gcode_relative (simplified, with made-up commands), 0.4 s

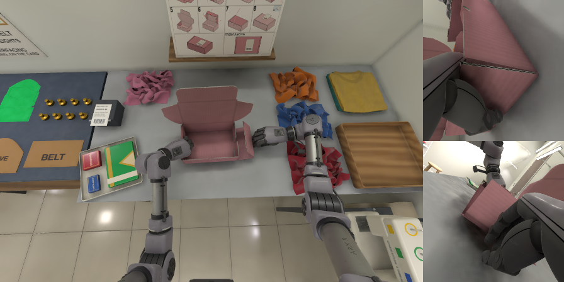R 486 -213 824, -2 53 -85, -5 85 53, 7, tips 15 35 124, 22 59 125, 5 54 123, -12 60 121, -31 60 109. L 478 126 821, 58 4 -81, -16 98 -7, 4, tips 12 -36 123, 21 -54 124, 5 -56 123, -12 -58 121, -31 -60 110. Base. Head 0 69. Camera 216 0 1571, 36 0 -93, 0 -100 0

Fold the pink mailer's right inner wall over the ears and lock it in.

T1 G91 G1 X-0.7 Y17.4 Z21.7 A8.9 B0.9 C-0.1 S21.6
T1 M100 (thumb) -0.5 -4.7 0.6
T1 M100 (index) 0.3 6.3 0.5
T1 M100 (middle) 0.0 10.8 0.8
T1 M100 (ring) -0.3 5.2 0.0
T1 M100 (little) -1.6 5.6 0.0
T2 G91 G1 X0.0 Y0.0 Z0.0 A0.0 B0.0 C0.0 S0.0
T2 M100 (thumb) -1.0 1.2 0.9
T2 M100 (little) -0.1 -1.0 -0.7
